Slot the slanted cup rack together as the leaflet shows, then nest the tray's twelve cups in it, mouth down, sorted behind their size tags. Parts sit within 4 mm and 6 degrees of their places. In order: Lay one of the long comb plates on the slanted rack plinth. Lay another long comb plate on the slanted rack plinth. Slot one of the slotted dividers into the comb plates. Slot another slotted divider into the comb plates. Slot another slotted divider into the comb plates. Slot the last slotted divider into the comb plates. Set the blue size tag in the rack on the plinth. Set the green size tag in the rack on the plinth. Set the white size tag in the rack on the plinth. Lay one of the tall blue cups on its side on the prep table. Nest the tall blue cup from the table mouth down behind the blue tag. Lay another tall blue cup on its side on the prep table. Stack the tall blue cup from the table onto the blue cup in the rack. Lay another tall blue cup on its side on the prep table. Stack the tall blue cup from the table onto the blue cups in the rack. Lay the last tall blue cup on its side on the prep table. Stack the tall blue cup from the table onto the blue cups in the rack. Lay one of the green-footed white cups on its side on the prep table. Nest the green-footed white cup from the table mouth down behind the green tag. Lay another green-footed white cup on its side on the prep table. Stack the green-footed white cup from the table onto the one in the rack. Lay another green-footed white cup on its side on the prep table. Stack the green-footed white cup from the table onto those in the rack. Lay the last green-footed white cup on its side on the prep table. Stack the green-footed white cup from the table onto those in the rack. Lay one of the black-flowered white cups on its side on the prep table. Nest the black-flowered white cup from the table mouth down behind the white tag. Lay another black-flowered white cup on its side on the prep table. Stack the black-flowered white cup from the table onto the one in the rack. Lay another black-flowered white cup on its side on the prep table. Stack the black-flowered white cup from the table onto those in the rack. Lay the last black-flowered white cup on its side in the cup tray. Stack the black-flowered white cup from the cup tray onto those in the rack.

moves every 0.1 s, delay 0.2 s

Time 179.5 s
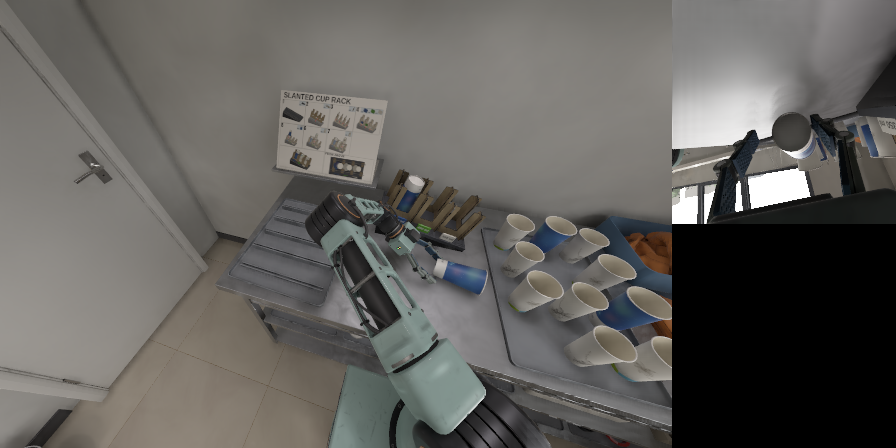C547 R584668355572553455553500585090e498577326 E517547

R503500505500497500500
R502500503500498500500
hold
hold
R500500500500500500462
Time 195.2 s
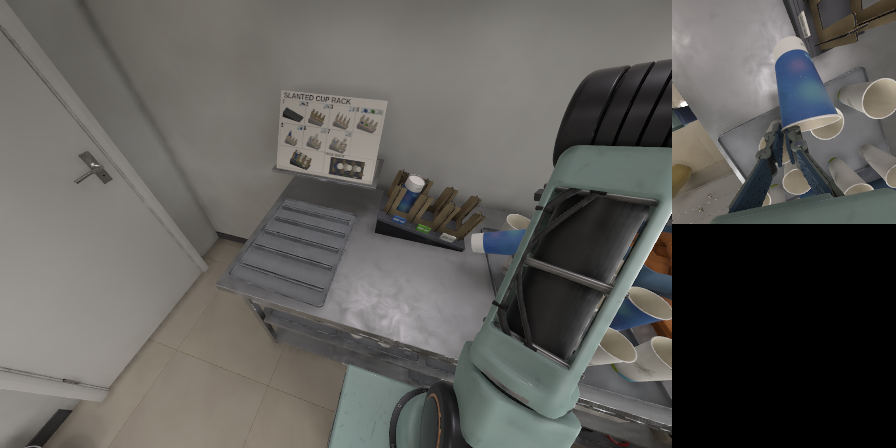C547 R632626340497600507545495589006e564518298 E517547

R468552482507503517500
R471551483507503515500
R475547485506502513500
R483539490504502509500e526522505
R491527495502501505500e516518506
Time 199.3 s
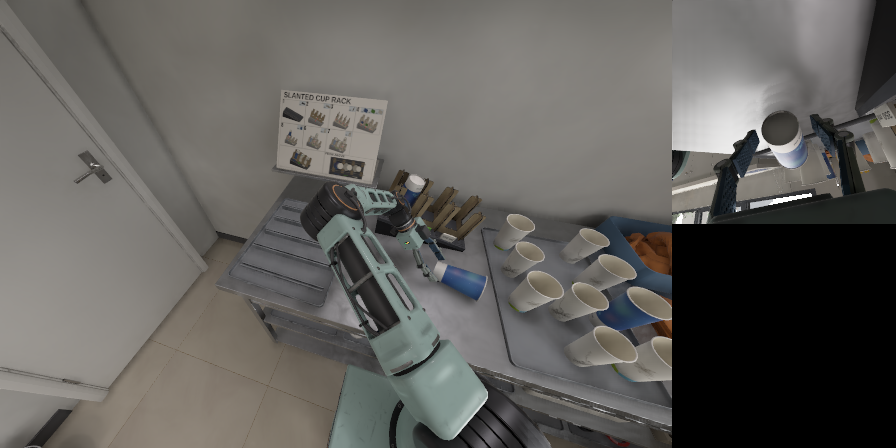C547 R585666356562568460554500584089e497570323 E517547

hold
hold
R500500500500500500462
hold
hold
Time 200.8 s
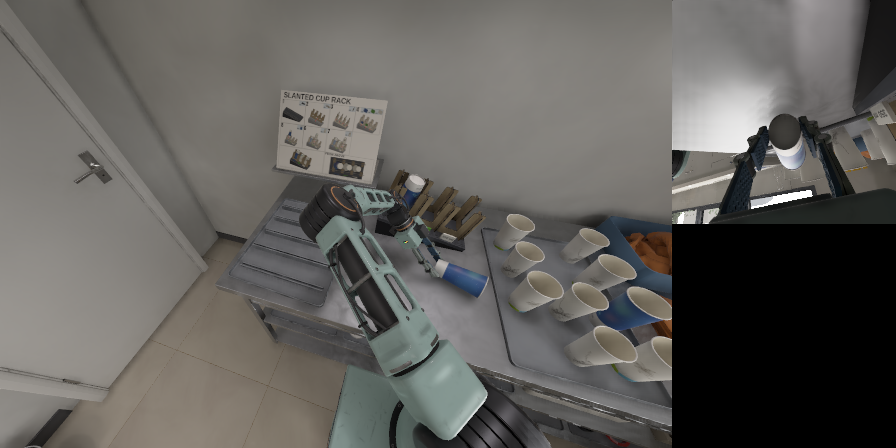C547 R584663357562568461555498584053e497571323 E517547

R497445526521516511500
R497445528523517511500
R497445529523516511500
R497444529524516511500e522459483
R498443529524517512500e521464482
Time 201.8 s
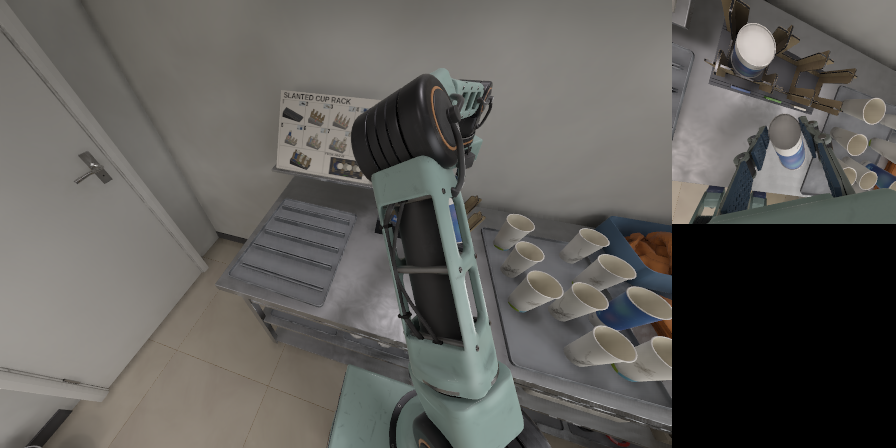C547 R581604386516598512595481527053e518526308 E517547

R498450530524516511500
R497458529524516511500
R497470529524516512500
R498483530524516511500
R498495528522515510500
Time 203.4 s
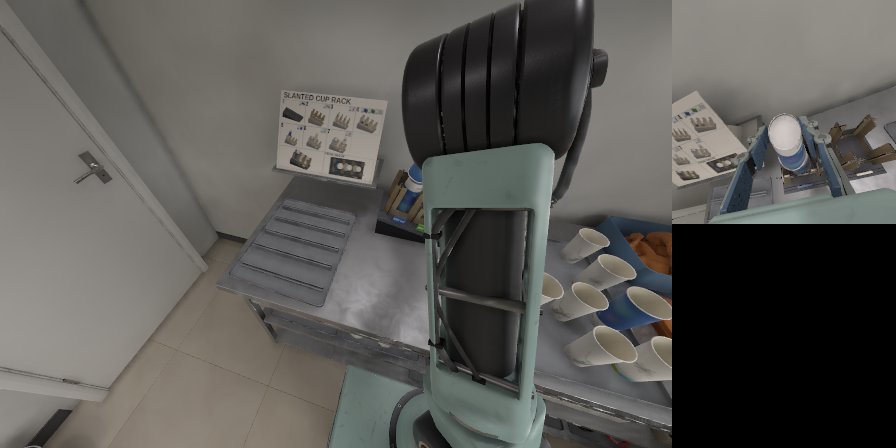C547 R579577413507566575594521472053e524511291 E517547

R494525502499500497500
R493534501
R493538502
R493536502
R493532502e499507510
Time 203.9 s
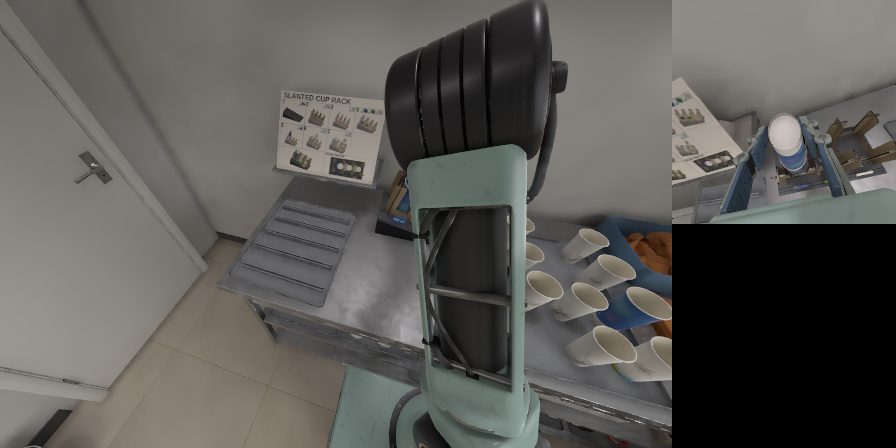C547 R577587414510567574595517472053e522513293 E517547

R494526501
R494525501
R495524501499500500500
R495523501499500500506
R496519502498499500504
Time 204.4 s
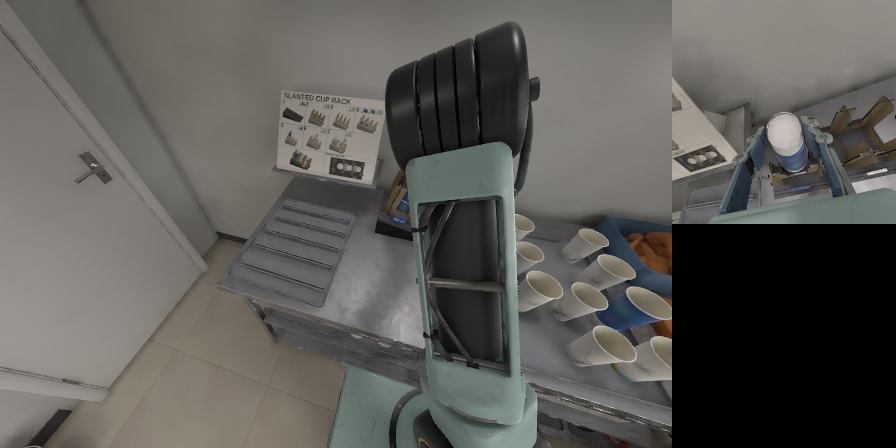C547 R574603415511566574594517471055e523516298 E517547

R496516502
hold
hold
hold
hold
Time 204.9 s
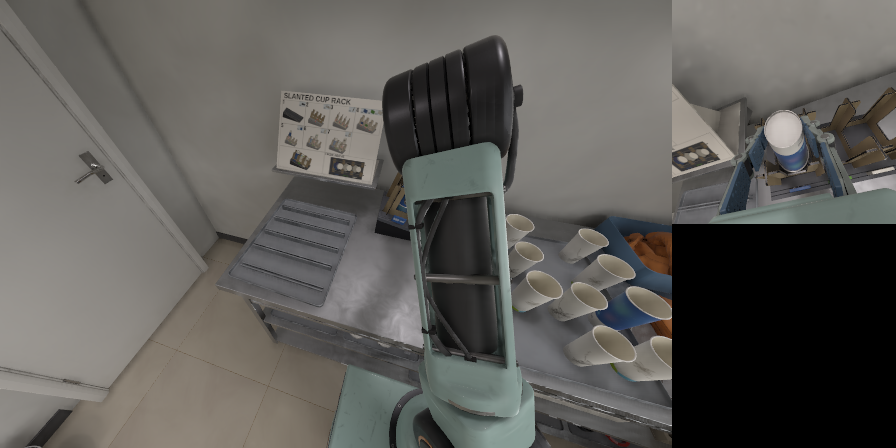C547 R573609415511567574594516471058e523518301 E517547

hold
hold
hold
hold
hold
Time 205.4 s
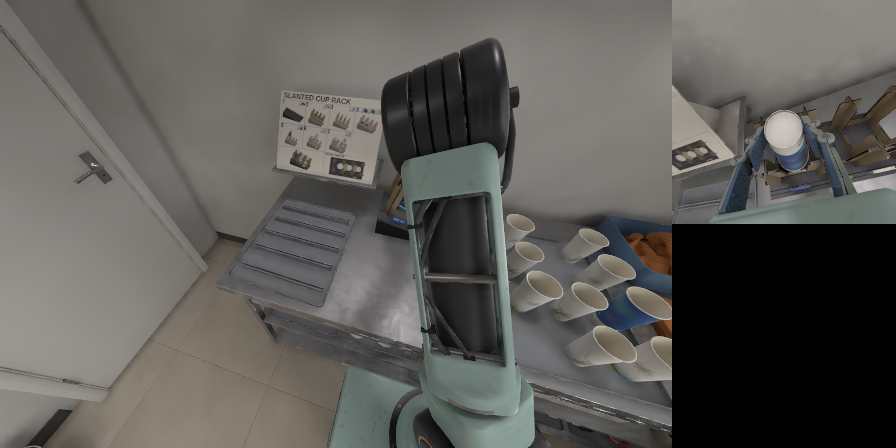C547 R572610415511567573595516472059e523518301 E517547

R500500501501500500500
R500502502
R500505502502501500500
R498510502
R497515502
R496519503
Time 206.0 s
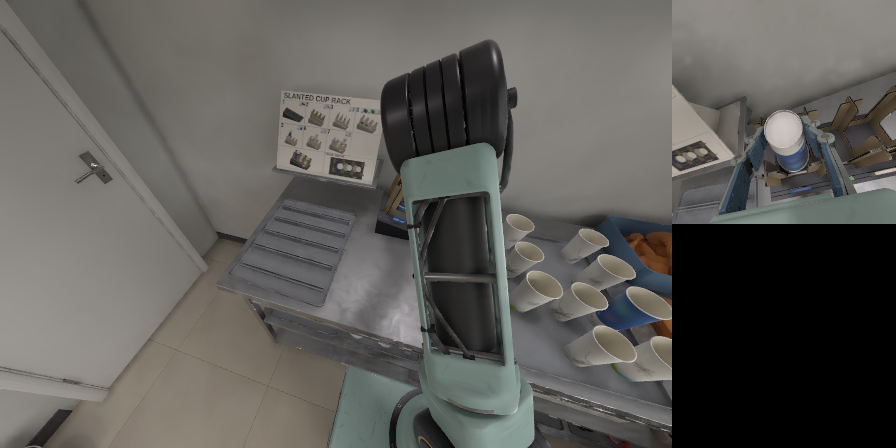C547 R572611416511566575594517471058e523519302 E517547

R496521503499500500490
R495520503
R496517503
hold
hold
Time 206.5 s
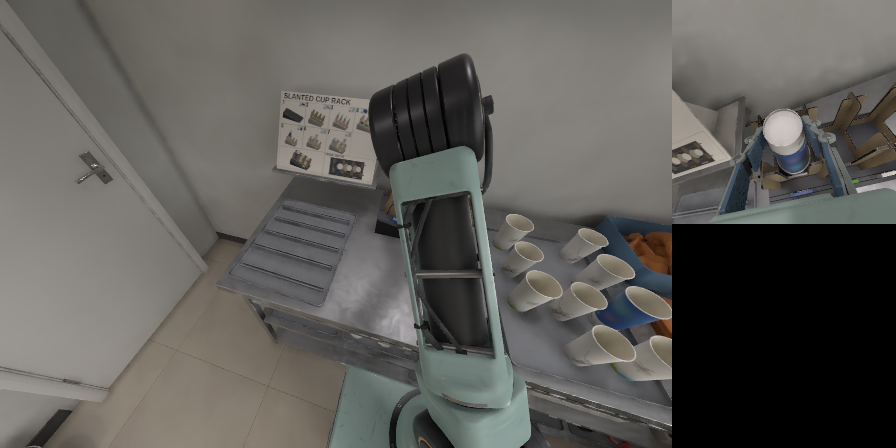C547 R572615416512564576594517471060e521521305 E517547

R497509502498499500500
hold
R497508502
hold
hold
R497508502498499500523
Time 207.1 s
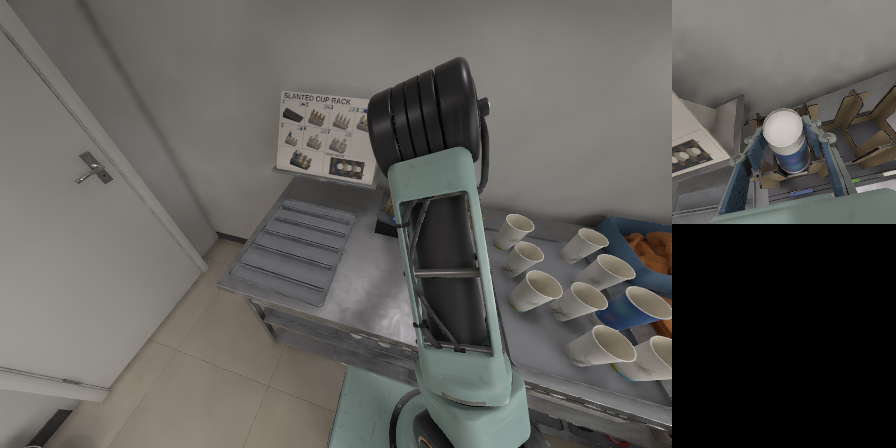C547 R571616416511564576594517471061e521522305 E517547

hold
hold
hold
hold
hold
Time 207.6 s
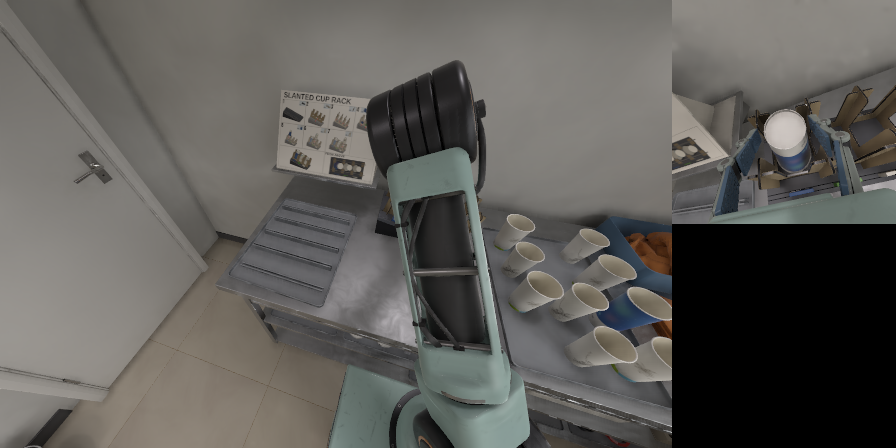C547 R571619416511566575594517472084e521522305 E517547

R501496500
R503489499501500500500
R506479497
R508470496
R513469493498499499500
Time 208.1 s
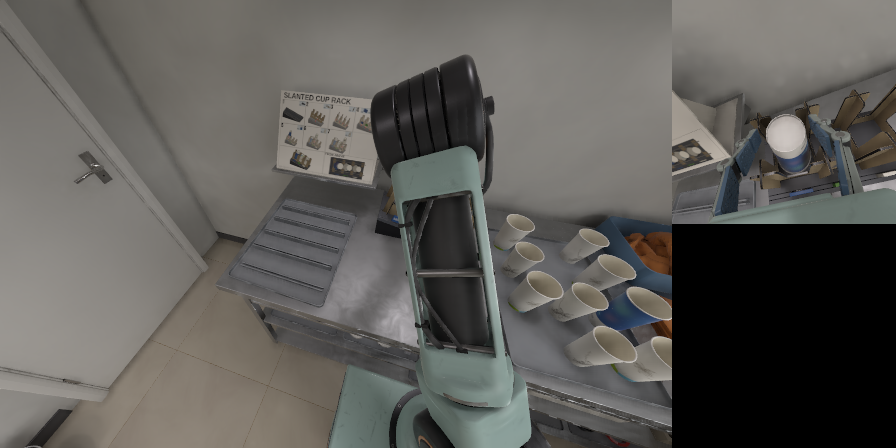C547 R571615416511565575594517472084e521521304 E517547

R519478488495497497500
R528490481490494495500e505498498
R538500474485492493500e505505507
R545506467481490492500e509508513
R550507464480489491500e513511516
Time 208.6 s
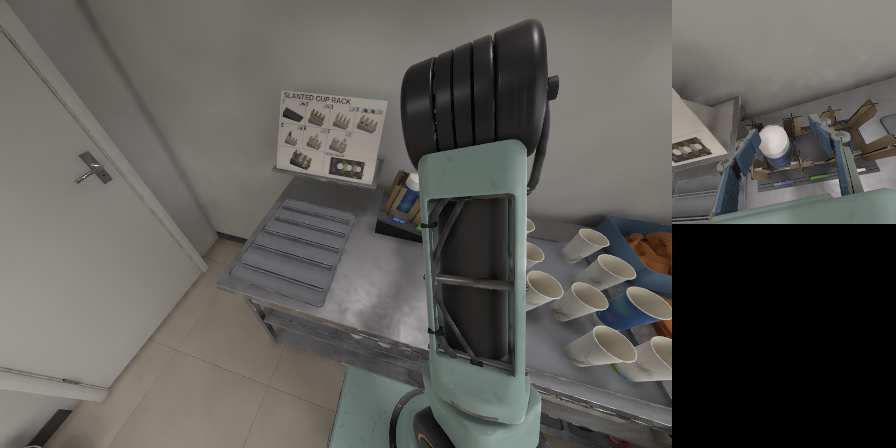C547 R582604409510572569597509477084e526515298 E517547

R550507463479488491500e516513518
R550508462478488490500e518515520
R550507463479488490500e519516520
R551507463479488490500e521518520
R550507464479488490500e522519518
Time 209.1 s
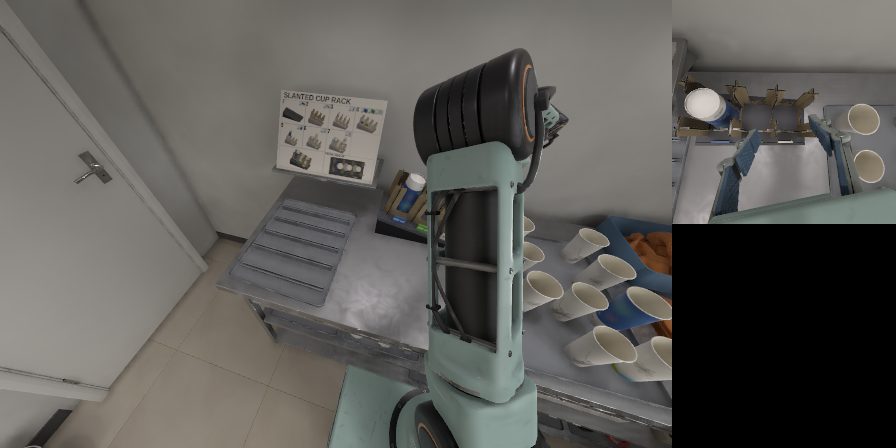C547 R609607390513591540599487499084e533521306 E517547

R550507464479488490500e522520517
R550507463479488490500e522520517
R550507463480488491500e521520515
R551506463479488490500e520522514
R551506463479488490500e519522513
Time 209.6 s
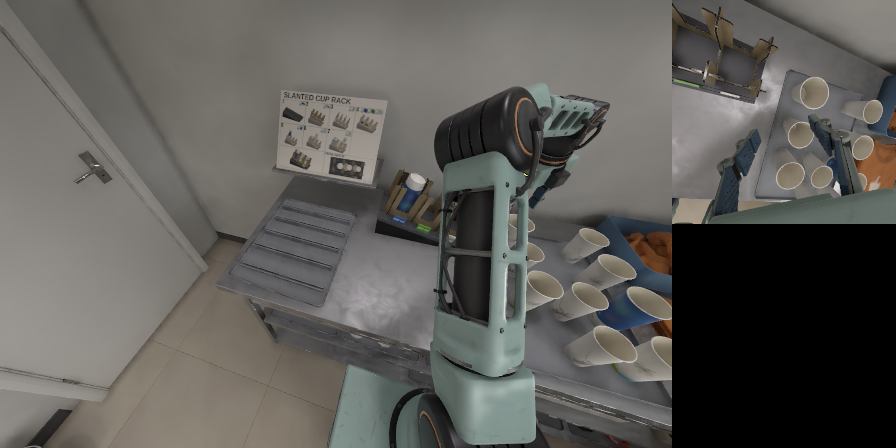C547 R636611370524597507592475529084e545531316 E517547

R550506464480488490500e517522512
R550506463480488490500
R551506463479488489500
R551505464479488489500
R551505464480488489500e512525510
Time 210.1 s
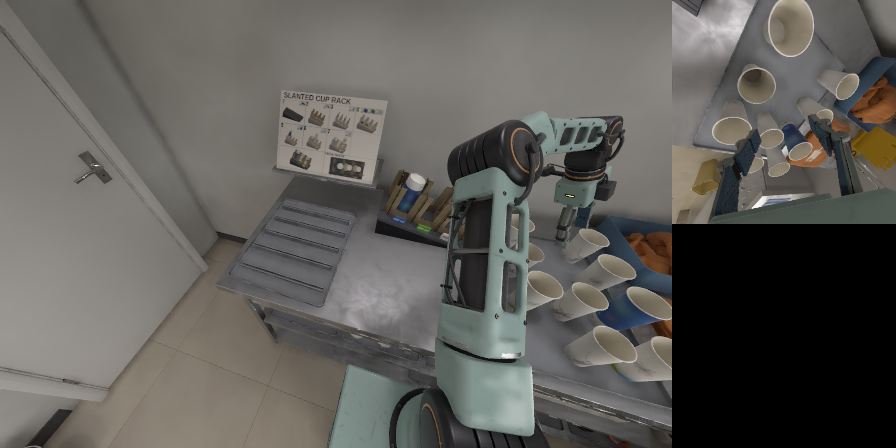C547 R664614350542588479577477559084e556542322 E517547

R551505464480488489500e511527510
R550505465480488489500e511527508
R547505467481488490500e511527507
R540504472484490492500
R527503481489493494500
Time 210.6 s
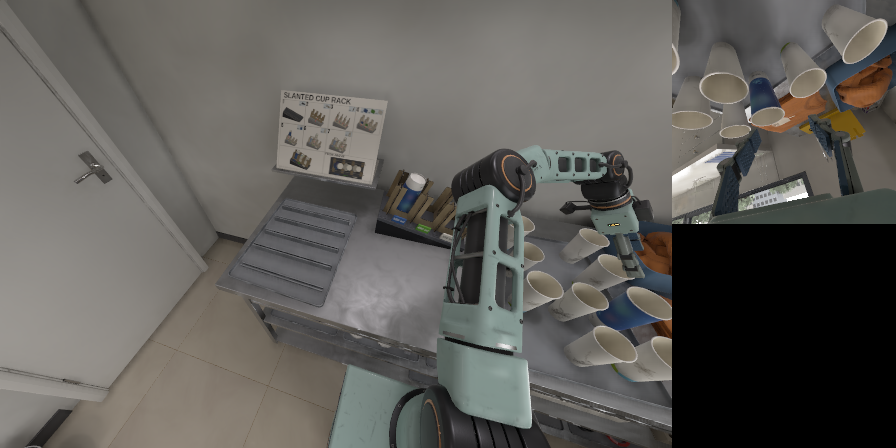C547 R691617330564566461559491581084e565555326 E517547

R516501489493495496500
hold
hold
hold
hold
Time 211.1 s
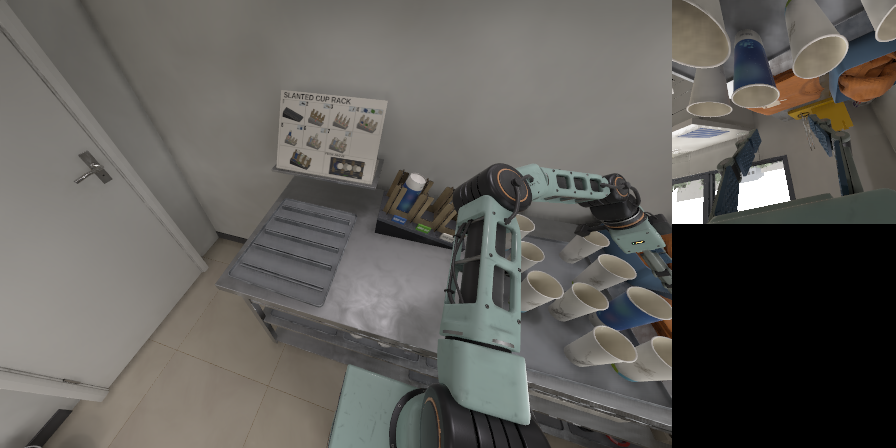C547 R702618323572555458550500587084e568563328 E517547

R501504500500500499460
R502509500500500499460
R502517499500500500460
R503523498501500500460
R505525498501500500465
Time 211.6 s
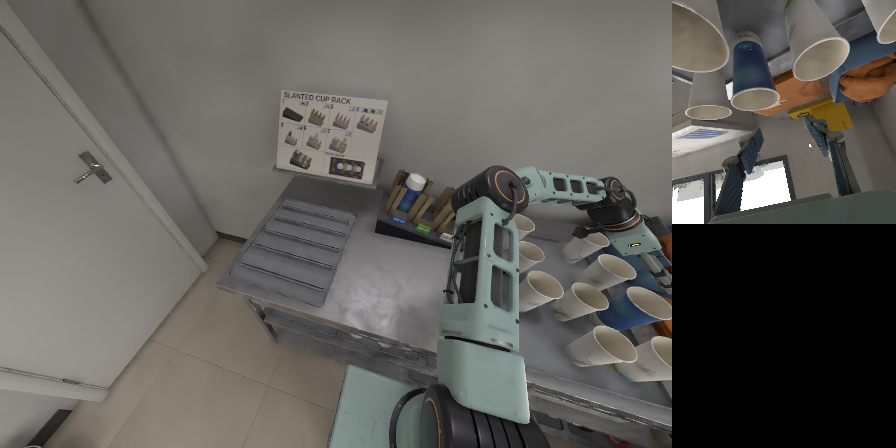C547 R702621323573554458550500586069e568565328 E517547

R505525498
R505523498
R505520497
R504514497
R502509499
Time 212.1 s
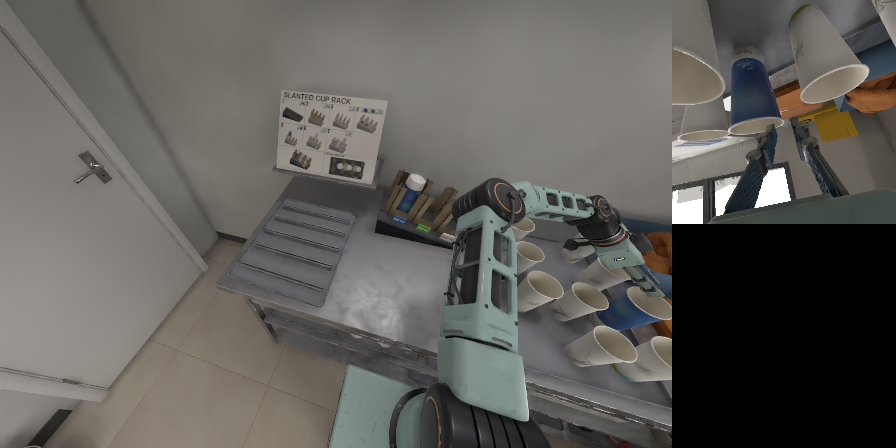C547 R705634322572555458550499586028e572571329 E517547

R501505500
hold
R500500500
hold
R499500501500500500473
hold
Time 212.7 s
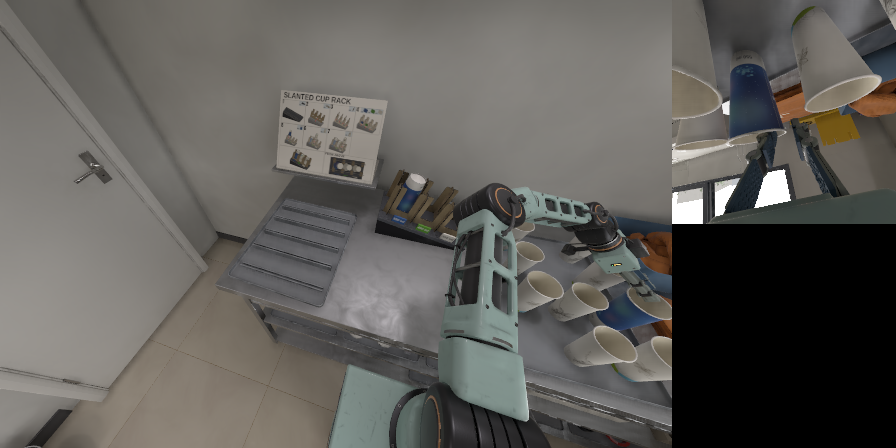C547 R706637321572555458550499586027e573574329 E517547

R500500500
hold
hold
hold
R500498500
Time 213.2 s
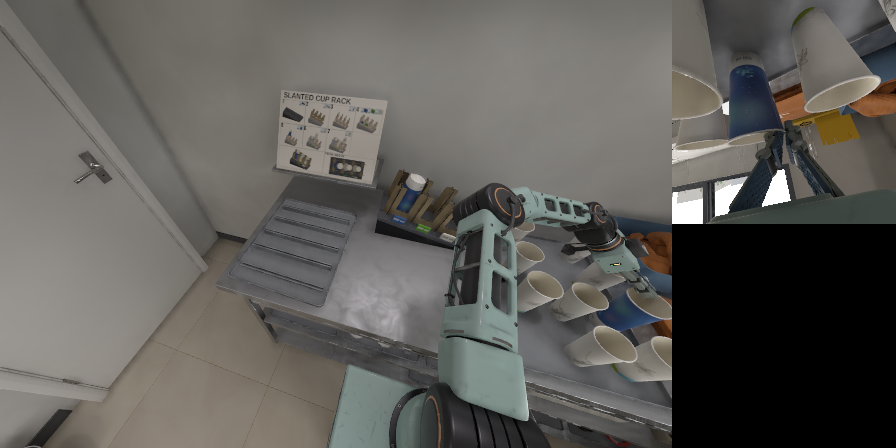C547 R705637321573555458550499586006e573574329 E517547

R500491500e498496500
R499480500e496491500
R497464500501500501500e495479498
R495451500501500502500e495466494
R492443500502501503500e495459490
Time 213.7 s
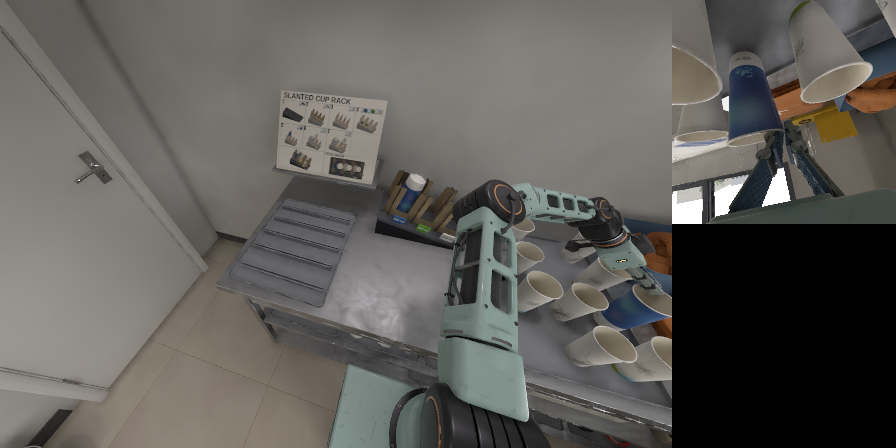C547 R705631321573555459550499587006e572572329 E517547

R487442501503502504500
R476452503506502508500
R464463505509503512500
R451479507513504517500
R442491508515504520500e486456476
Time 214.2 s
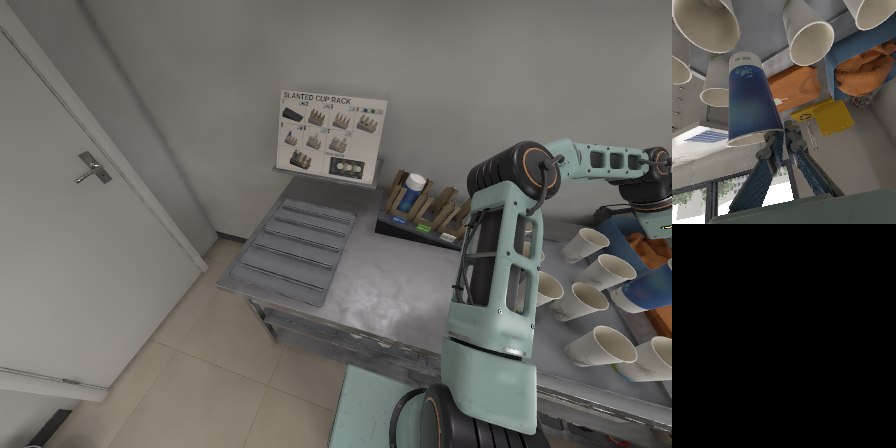C547 R697603322566565462552497586006e568551323 E517547

R438501509517504522500e486461475
R436506510517505523500e489465474
R438514510516505522500e493471475
R441521510516504521500e495476477
R445530509515504520500e498482481
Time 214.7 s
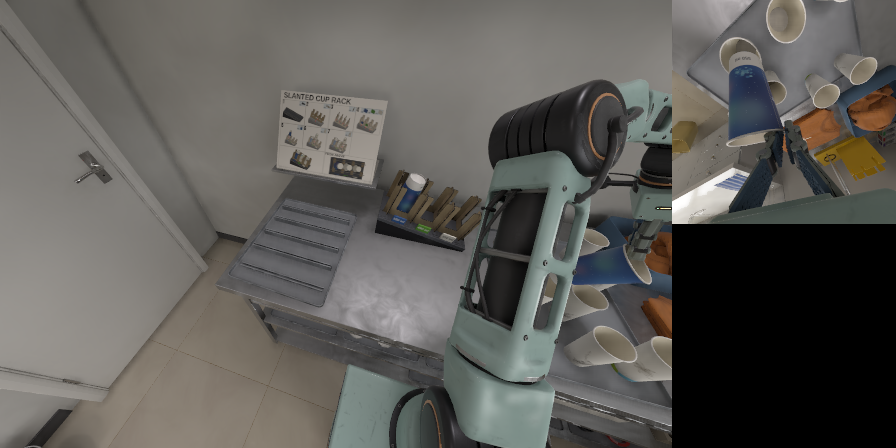C547 R665601327535592481559493580006e560527310 E517547

R449538508514504519500e501488485
R453543508512503517500
R455545508512503516500
R457546507512503515500
R459547506512503514500e514502499
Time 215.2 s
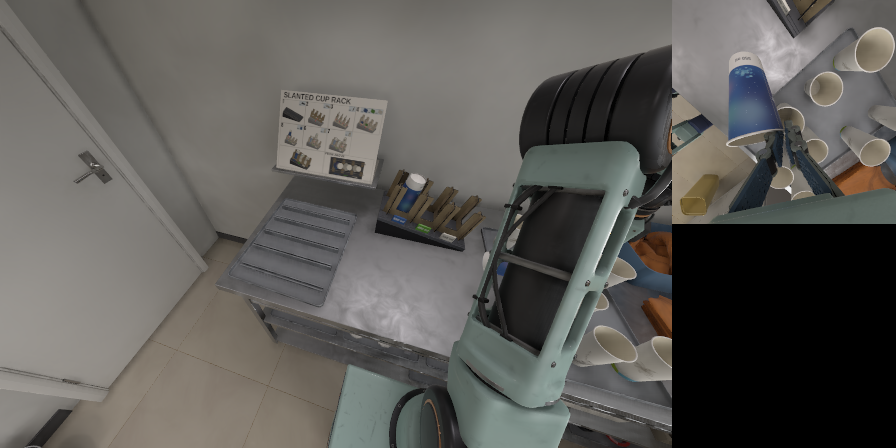C547 R637619331502600505566495575006e558518300 E517547

R461549506511503514500e517508504
R463550506510502513500e521512506
R465550505509502512500e524516507
R468547504509502511500e525519508
R477541503507502508500
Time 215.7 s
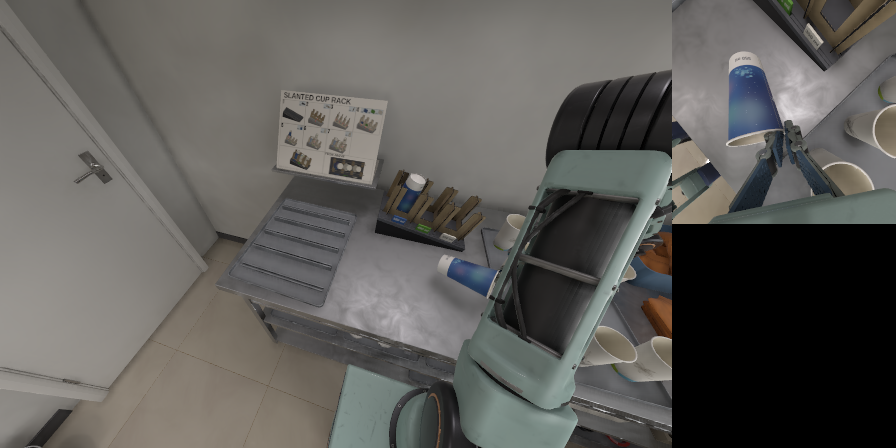C547 R616645335478594525571498571006e566521300 E517547

R485533502504501505500
R493522501502501502500
R498512500
R500505499500500500500
hold
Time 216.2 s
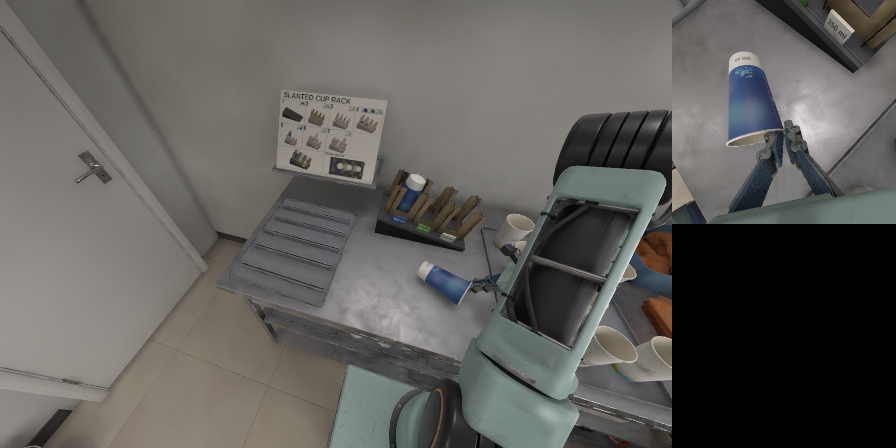C547 R607663336469589534573500568006e576530304 E517547

R500500500
hold
R500500500500500500540
R500500500500500500540
R500500500500500500540
R500500500500500500540
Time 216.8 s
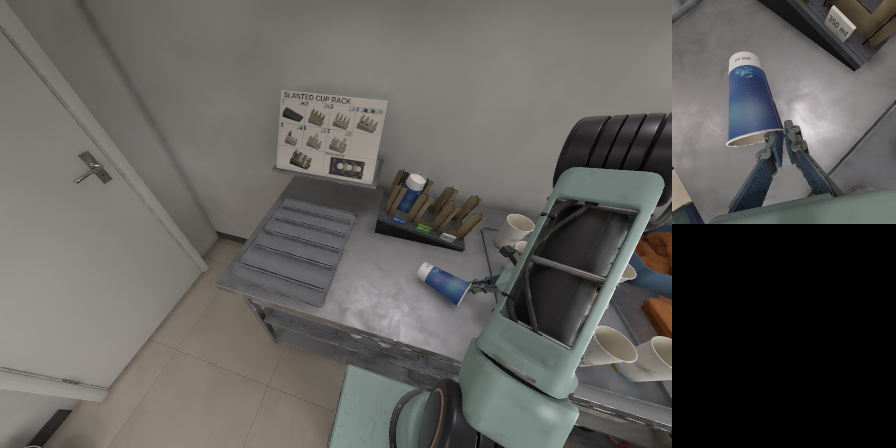C547 R607664336468589534573500569008e577530305 E517547

R500500500500500500540
R500500500500500500540
R500500500500500500530
hold
hold
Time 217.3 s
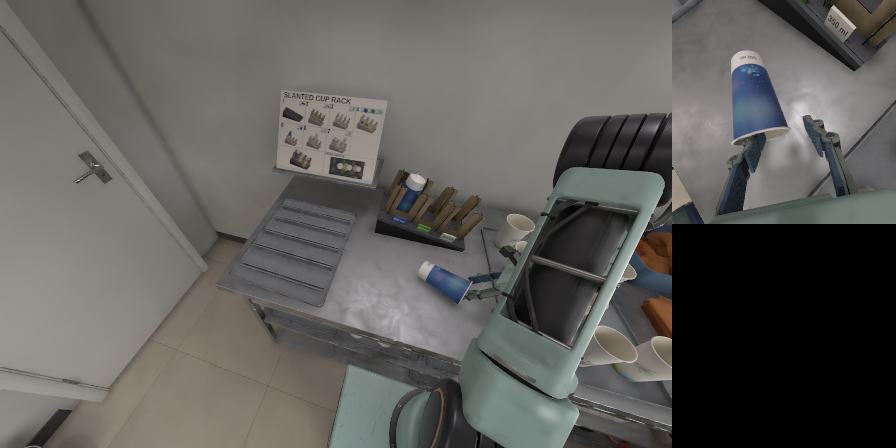C547 R607664336468589534573500569074e577530305 E517547

hold
R501499499
R505497495497500497500
R509493490493500493500
R508484485488500489500
R505474483485500486500
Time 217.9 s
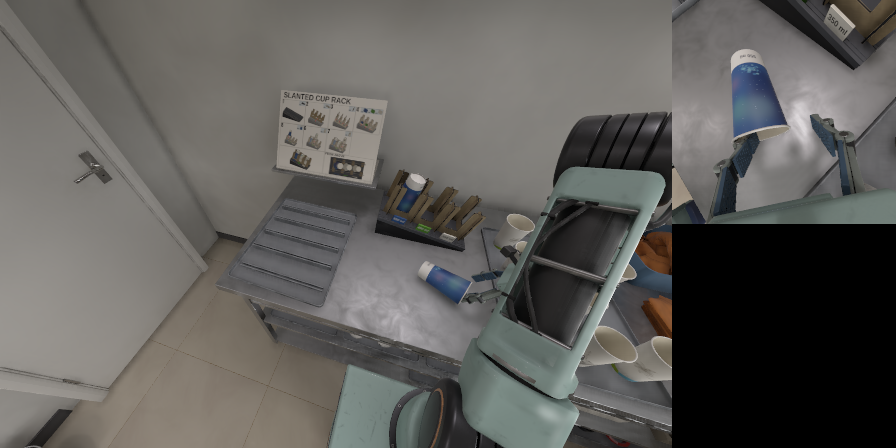C547 R608663335470590532573500569090e576530305 E517547

R494466487484500485500e439475498
R481465494484500485500
R469476506484499485500
R463490516484499486500
R462503525483500485500e427526523
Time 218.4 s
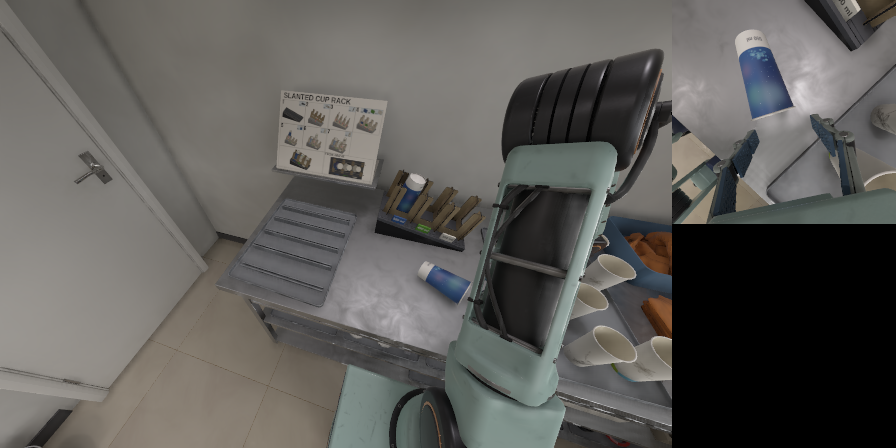C547 R606649328493599509573499569090e551519303 E517547

R462511532482500483500e423545531
R462516536480499482500e426561531
R464518536480499481500e436572528
R468521533480500481500e450576524
R473523527482500482500e468574520
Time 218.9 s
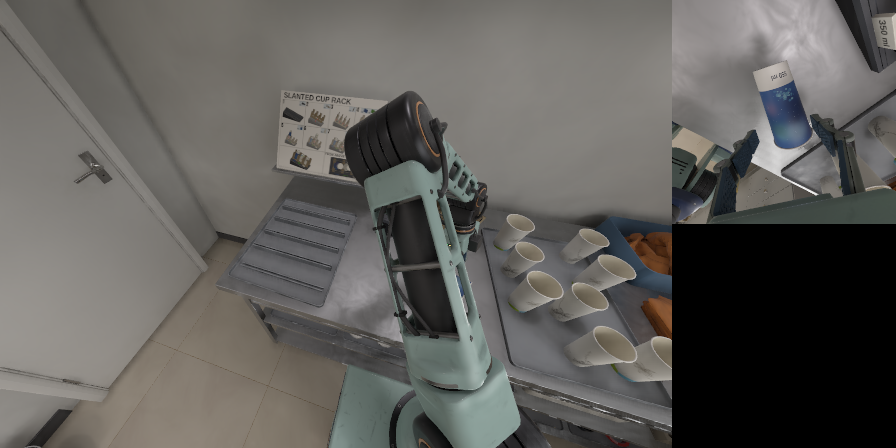C547 R586650342522595477572500570090e513535314 E517547

R481527519484499485500e482568516
R489527511487499488500
R495521506491500492500
R497515503494500495500
hold
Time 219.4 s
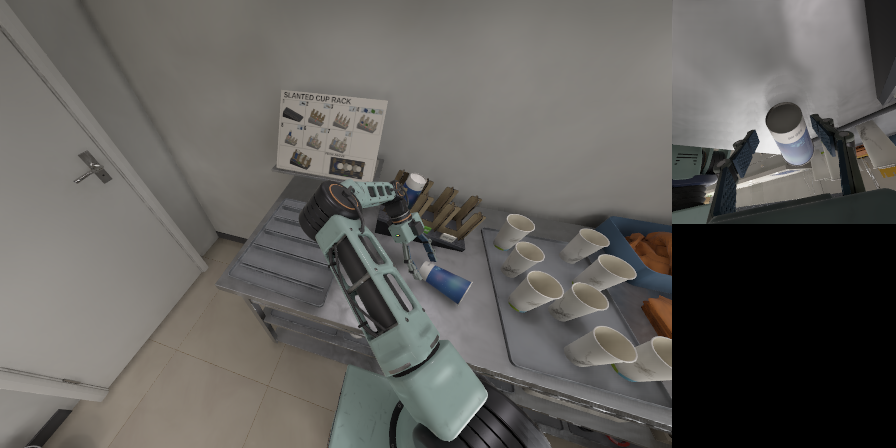C547 R574663354549572450571500570090e496572324 E517547

R500502500
hold
hold
R500500500500500500462
hold
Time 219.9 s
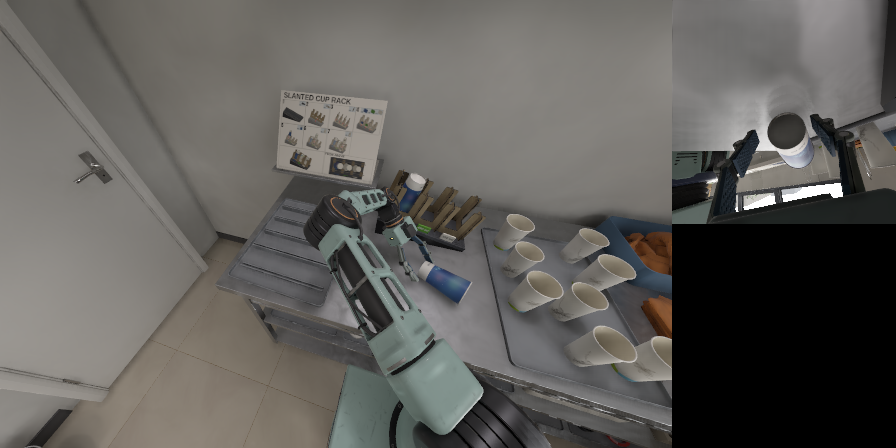C547 R573667355552566447571500570090e497579325 E517547

hold
hold
hold
hold
hold
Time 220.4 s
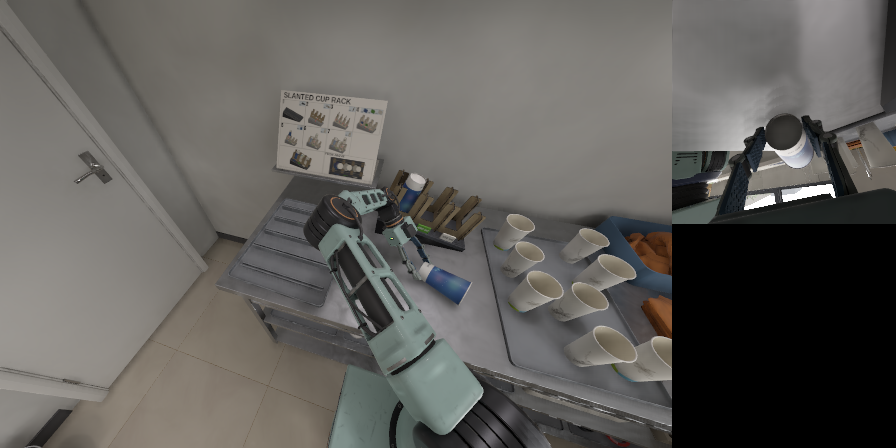C547 R573667355552566447571500570062e497579325 E517547

hold
R500499500
R500492502502501500500
R500481505504502501500
R501466511509505504500e504470497
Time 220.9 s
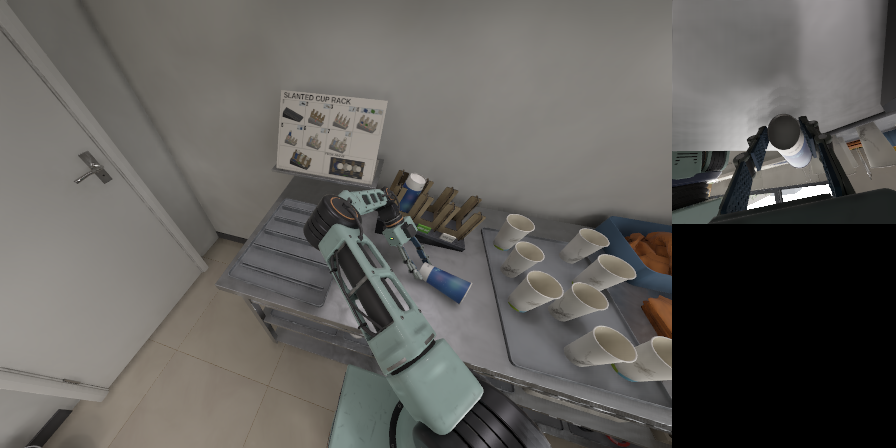C547 R573667355552566447571500570054e497579325 E517547

R502455518515509506500
R503448524520512507500
R504446527523514508500
R503446528524515508500e520452488
R503444530524515508500e519457486
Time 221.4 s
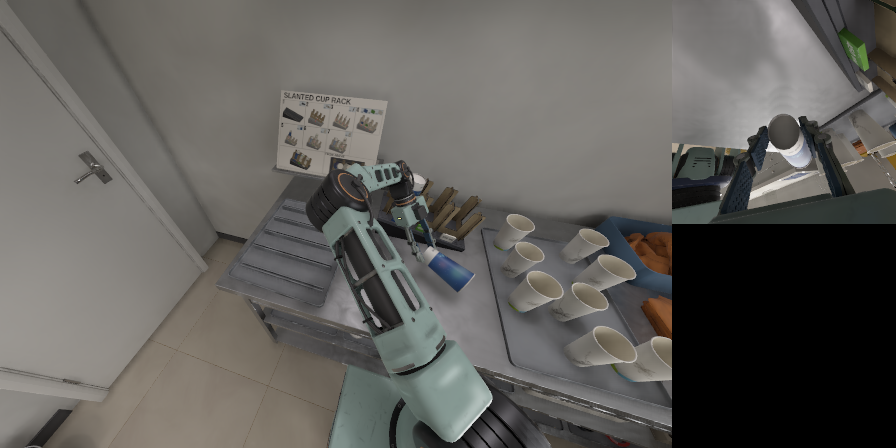C547 R573648363541581457580492560053e501560323 E517547

R503445530524514509500e518460484
R503445529524514508500
R504444529524514508500
R503445529524514508500
R504445530525514509500e513472479
